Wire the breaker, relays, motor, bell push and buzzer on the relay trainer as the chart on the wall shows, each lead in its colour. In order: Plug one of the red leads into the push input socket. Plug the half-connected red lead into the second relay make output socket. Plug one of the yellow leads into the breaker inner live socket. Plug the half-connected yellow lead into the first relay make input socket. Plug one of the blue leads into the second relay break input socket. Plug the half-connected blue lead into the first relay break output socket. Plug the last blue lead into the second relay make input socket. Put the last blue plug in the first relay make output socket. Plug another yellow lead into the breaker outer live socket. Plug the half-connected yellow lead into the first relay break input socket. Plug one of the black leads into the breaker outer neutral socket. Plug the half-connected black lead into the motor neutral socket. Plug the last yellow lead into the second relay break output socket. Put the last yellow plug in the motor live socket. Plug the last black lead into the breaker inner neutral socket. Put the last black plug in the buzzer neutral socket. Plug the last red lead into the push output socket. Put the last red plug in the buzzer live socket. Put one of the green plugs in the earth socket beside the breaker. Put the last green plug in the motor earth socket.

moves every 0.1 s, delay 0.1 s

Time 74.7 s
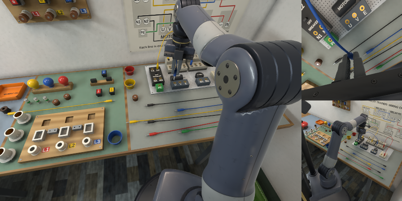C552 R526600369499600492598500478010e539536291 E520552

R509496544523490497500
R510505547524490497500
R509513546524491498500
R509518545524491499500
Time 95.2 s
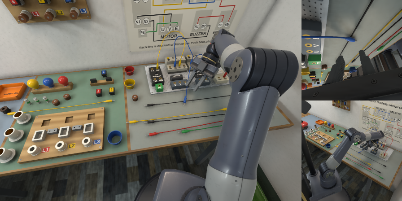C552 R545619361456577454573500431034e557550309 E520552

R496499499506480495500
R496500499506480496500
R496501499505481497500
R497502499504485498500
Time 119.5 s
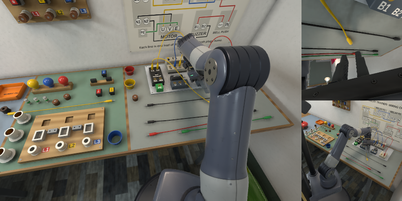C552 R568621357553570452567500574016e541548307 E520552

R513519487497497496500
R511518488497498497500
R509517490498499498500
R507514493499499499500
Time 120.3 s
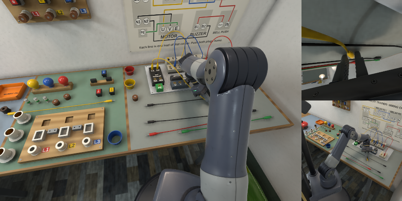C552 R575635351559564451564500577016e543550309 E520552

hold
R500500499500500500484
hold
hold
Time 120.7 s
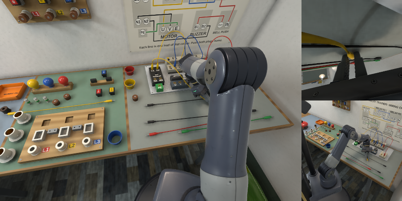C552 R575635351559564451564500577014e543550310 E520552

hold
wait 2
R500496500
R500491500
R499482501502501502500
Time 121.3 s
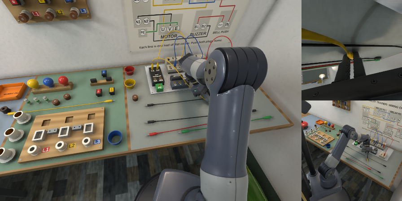C552 R575634351559564451564500577010e543550309 E520552

R498472501503502504500
R498460501506504507500
R497452502509507510500
R496447503512509512500
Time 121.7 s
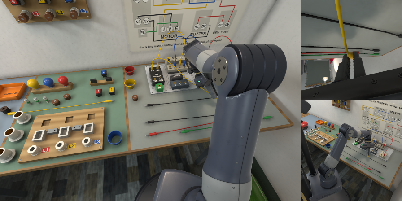C552 R574620352551572453567500574010e544545303 E520552

R495444505515510514500
R492444509516510515500
R488447514517510514500
R482454521517510513500
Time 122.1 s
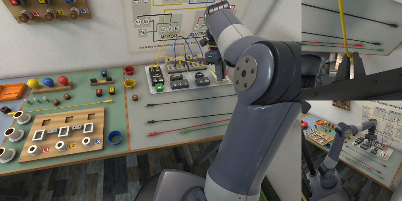C552 R570596356528590466578500563010e548537292 E520552

R477461527518510513500
R472474534518510512500
R469486538518511511500
R466500542519511511500
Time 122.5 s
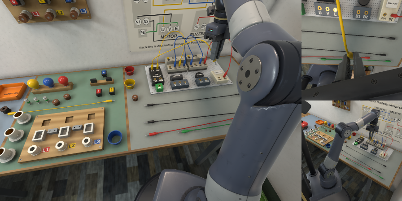C552 R559582369507599489586500550010e549537291 E520552

R465511543520510510500
R465521542521510509500
R467528541521511508500
R469534539522511508500
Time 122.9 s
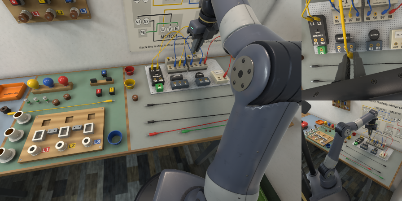C552 R544587388493598519593500536010e547537292 E520552

R470539537522510507500
R473541533522510505500
R477541529520509504500
R482538523516507503500
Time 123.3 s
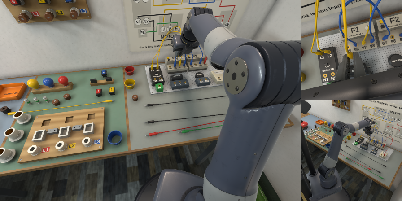C552 R532604404490586550598500521010e543537291 E520552

R486533516512505502500
R492526509508503501500
R497518503
R500511500501501500500
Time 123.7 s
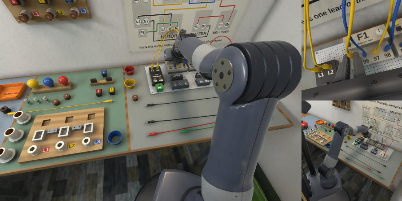C552 R526616410491577563599500514010e540539295 E520552

R501506499
R501502499
hold
hold
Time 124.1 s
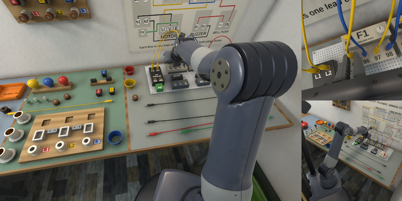C552 R526619410492577563599500513010e540540296 E520552

R501501499
R501503498501500500500
R500504498
R500503498
R501503499
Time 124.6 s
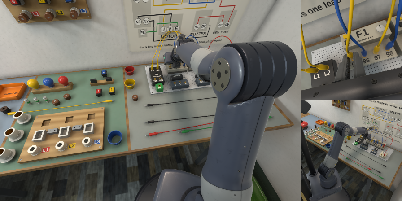C552 R526621410492576564599500513010e540540296 E520552

R501503499
hold
hold
hold
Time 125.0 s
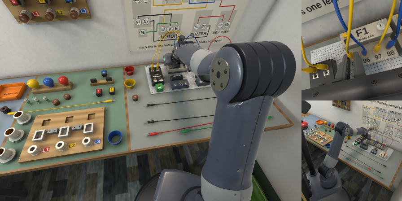C552 R526622410491576564599500513010e540540297 E520552

R501506499
R501511499
R501515499
R501517499
R501519500
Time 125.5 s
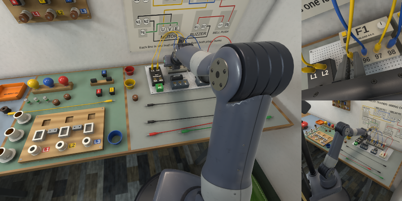C552 R526624410491575565599500513010e540541298 E520552

R501516499
R501513499
R501510499
R501504499
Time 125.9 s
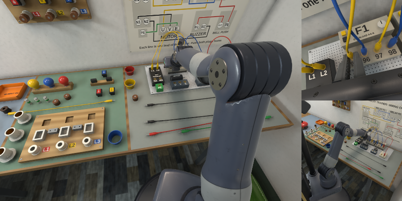C552 R526625411491574566599500513010e540541298 E520552

R501499499
R501498499
hold
hold
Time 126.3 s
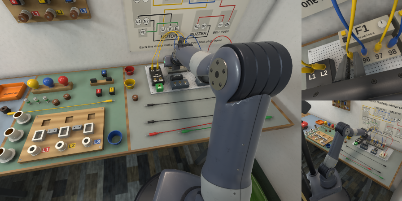C552 R526625410491576564599500513010e540541298 E520552

R501498499500500500510
R501498499500500500507
hold
hold
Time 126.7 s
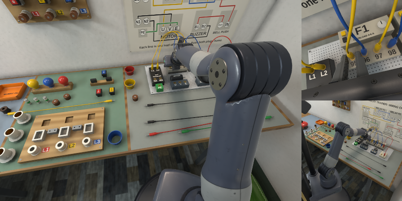C552 R526624410491576564599500513017e540541298 E520552

R500500499
hold
R500499498
R501497497
R501493495
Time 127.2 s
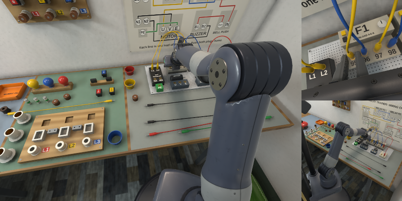C552 R526625410491577564599500513017e539541298 E520552

R502488492
R501483488499501500500
R501480484497503500500
R499482482494505500500
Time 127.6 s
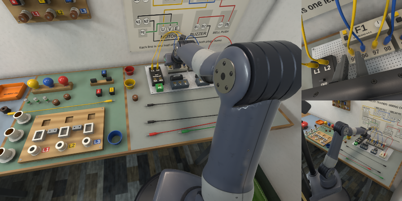C552 R527619406492577563599500512017e540538294 E520552

R496488480491509499500
R494494479487513499500
R494498478484515500500
R493501478483517502500
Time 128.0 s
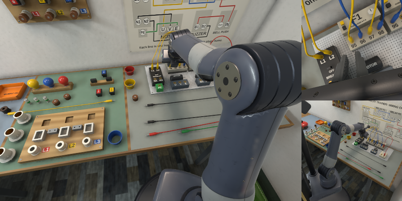C552 R525615398502586550600500496017e538536289 E520552

R492502478482517503500
R491502478482517504500
R492502478483517505500
R492502477483518506500
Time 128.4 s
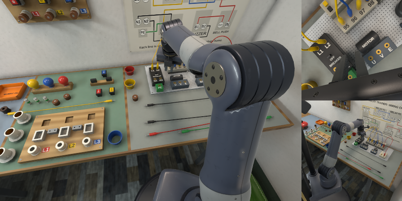C552 R522615389507596528596500474017e535538293 E520552

R492501478483518508500
R492501478484517509517
R492501478485517510500
R492502478485517511500
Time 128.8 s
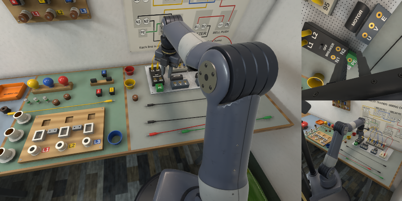C552 R517616379499600499584500446027e534541297 E520552

R492502479486517511500
R492501479487517512500
R492501478488517514500
R492501479489517514500
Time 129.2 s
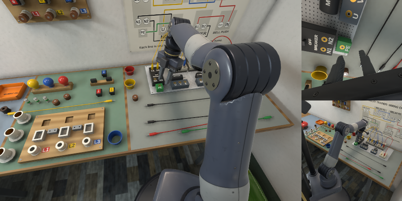C552 R513617370479596481567500425034e537542299 E520552

R492500479489517514500
R492501479490518516500
R493502479492518516500
R493504479493517516500
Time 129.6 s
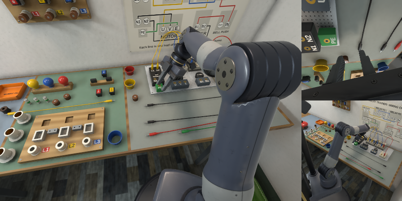C552 R510618361452584476544500410034e542539296 E520552

R493506480494516517500
R495507483496514515500
R496508486497512511500
R497508490498508508500
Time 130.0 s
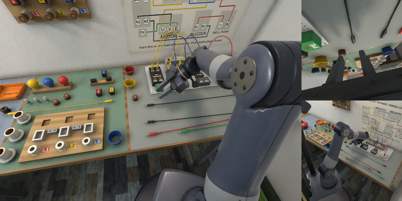C552 R507621353429569484522500402034e546536291 E520552

R498506494499504505500
R500503497500502502500
hold
hold
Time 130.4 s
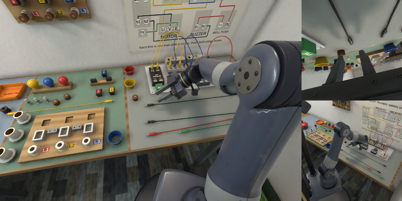C552 R506623351424564488516500401034e547536290 E520552

hold
R498502498500500500482
R495506497
R490511497
R487514496
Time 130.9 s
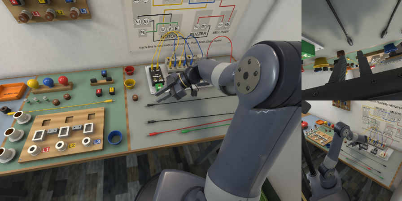C552 R505625350424564488516500401022e547536290 E520552

R487516496
R489516496
R492514497
R495511498
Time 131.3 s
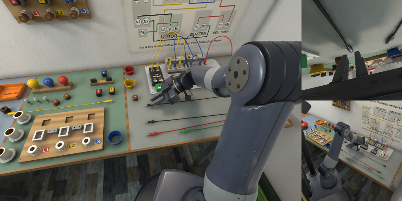C552 R499632349424564488516500401016e544538293 E520552

R497508499
R498505499
R500502499
hold
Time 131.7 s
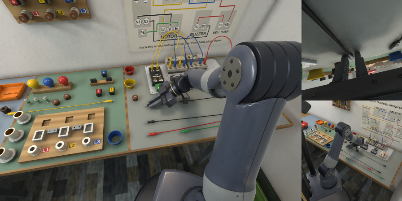C552 R497635349424564488516500401016e544539295 E520552

R500502499500501500484
hold
hold
hold
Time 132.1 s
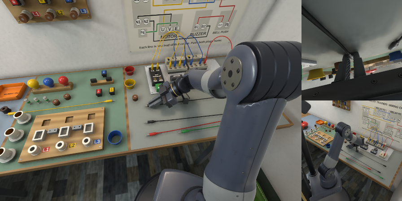C552 R497635348424564488515500401010e544539295 E520552

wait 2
R500499501
R501495501501499499500
R502487501501498498500
R503481502501497497500
R503480504501493494500
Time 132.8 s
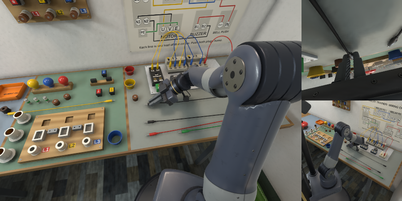C552 R498633349425565488516500401010e544538293 E520552

R503480507502490490500
R502483509504486487500
R502487511505484486500
R502490512506483486500
